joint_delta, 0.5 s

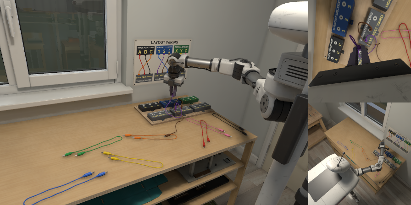R joints 37 93 -93 74 -98 89 -87, 880 -36 149, 11 -16 -98, -83 -56 0, 11. Torso joints 680. Base. Camera -75 671 616, 78 -47 -41, -49 -87 7

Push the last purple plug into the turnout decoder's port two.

R379491386309331410508489 B500500500
